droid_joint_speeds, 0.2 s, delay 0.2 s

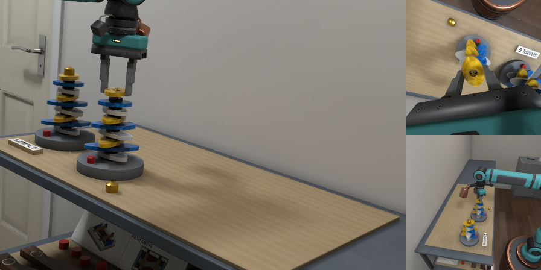R joints -8 -4 93 0 91 -37, 607 81 197, 0 0 -100, -72 70 0, 45. Base. Camera 61 -1079 417, 55 80 -23, 84 -54 11

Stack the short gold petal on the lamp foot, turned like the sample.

[0.00, 0.00, 0.03, 0.00, -0.03, 0.00, 0.69, 0.000, 0.000, 0.00]
